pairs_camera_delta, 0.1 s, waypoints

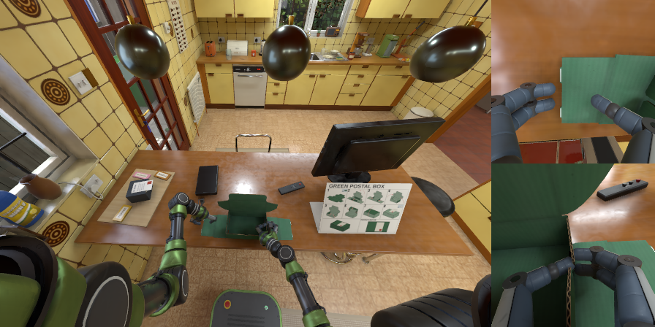R 116 332 908, 5 -28 96, 100 3 -4, 0, tips 0 -6 128, 12 7 131, -12 8 129. L -226 335 929, 9 68 73, 99 0 -12, 46, tips 0 32 130, 12 -31 131, -12 -31 131. Base. Camera 927, 0 -68 -74

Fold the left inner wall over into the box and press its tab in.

R: position x=+1 y=+1 z=+1 rotation rx=+0.4 ry=+0.0 rz=+0.0 grip=+1 thumb thumb_x=+0 thumb_y=+15 thumb_z=-11 index index_x=+0 index_y=-15 index_z=-12 middle middle_x=+0 middle_y=-13 middle_z=-8 | L: position x=+0 y=+18 z=+8 rotation rx=+0.0 ry=-0.1 rz=+0.0 grip=-1 thumb thumb_x=+0 thumb_y=+0 thumb_z=+0 index index_x=+0 index_y=+0 index_z=+0 middle middle_x=+0 middle_y=+1 middle_z=+0 | base forward=+0 left=+1 turn_left=+0.0
